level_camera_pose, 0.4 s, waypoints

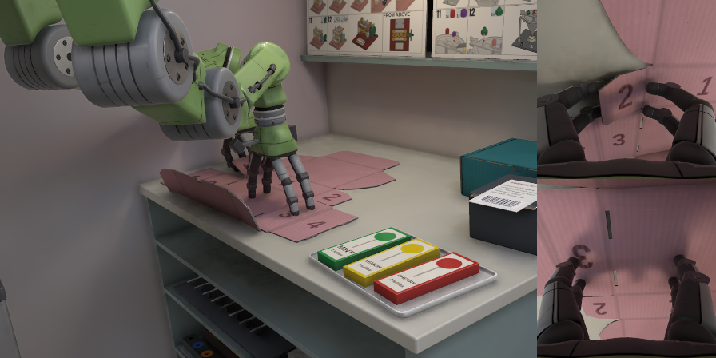R -22 378 1107, 0 100 0, -55 0 83, 126, tips 18 -74 147, 18 74 147, -18 74 147, -18 -74 146. L -87 383 1345, 11 98 -13, 56 -17 -81, 46, tips 18 31 131, 18 -31 131, -18 -31 130, -18 31 130. Base. Camera 1273, -3 29 96, 99 12 0
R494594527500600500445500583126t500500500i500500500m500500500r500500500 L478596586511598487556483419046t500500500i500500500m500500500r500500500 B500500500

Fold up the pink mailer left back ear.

R494598526500600500444500583118t499511503i500492503m500498501r500508503 L485587578515597484555478420047i500500499
